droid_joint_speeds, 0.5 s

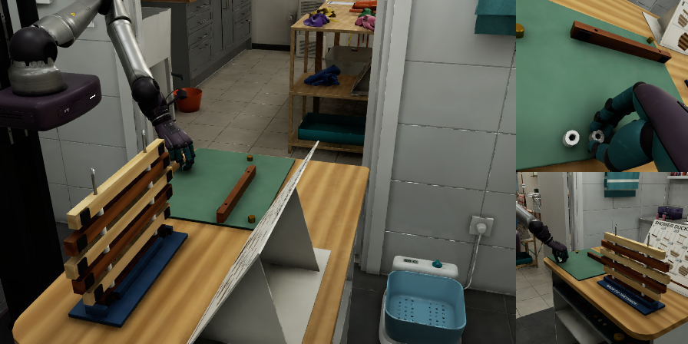R joints -86 76 -51 128 144 20 -44, 403 137 24, 6 10 -99, 87 -50 0, 9, tips 15 33 124, 24 56 125, 6 58 125, -9 40 59, -21 40 54. Torso joints 752. Base. Camera 1011 -1160 689, -26 86 -44, 96 28 0

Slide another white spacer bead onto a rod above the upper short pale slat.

[0.05, -0.45, -0.24, 0.21, -0.36, -0.05, -0.11, 1.00, 0.000, 0.000, 0.000, 0.000, -0.002, 0.000, 0.000, -0.002, 0.002, 0.000, 0.002, -0.002, -0.001, 0.001, -0.002, 0.000, 0.000, 0.000, 0.000]
